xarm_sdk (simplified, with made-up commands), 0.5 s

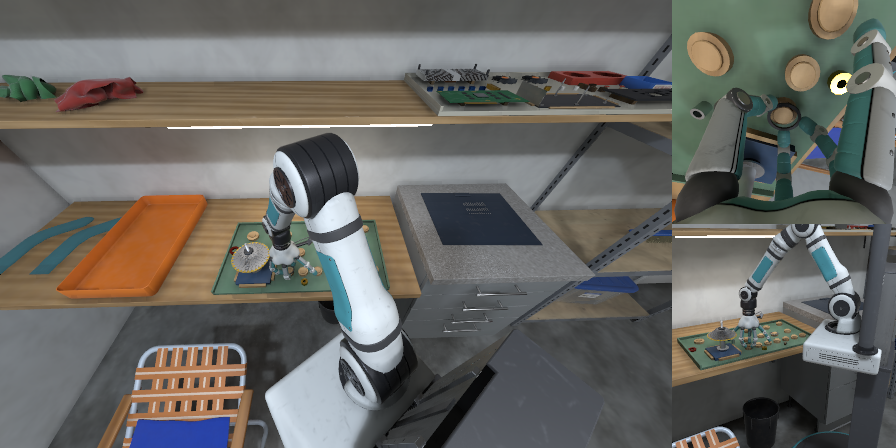R 510 -4 42, 0 0 -100, -40 91 0, 39, tips 0 -26 147, 101 -33 139, 17 22 147, -17 23 147, -101 -33 138. Base. Camera 8 139 781, 57 -42 -71, -59 -81 0
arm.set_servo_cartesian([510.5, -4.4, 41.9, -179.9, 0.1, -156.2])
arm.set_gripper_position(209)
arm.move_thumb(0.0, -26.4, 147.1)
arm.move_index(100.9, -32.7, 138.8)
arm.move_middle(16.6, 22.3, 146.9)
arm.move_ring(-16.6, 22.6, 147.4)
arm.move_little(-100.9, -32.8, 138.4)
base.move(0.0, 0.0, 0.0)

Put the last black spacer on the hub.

arm.set_servo_cartesian([502.0, -13.8, 62.1, -179.8, 0.2, -156.2])
arm.set_gripper_position(130)
arm.move_thumb(0.0, -20.3, 145.2)
arm.move_index(97.9, -32.1, 140.1)
arm.move_middle(12.7, 17.7, 145.3)
arm.move_ring(-12.8, 17.9, 145.5)
arm.move_little(-97.9, -32.1, 140.5)
base.move(0.1, 0.0, 0.0)
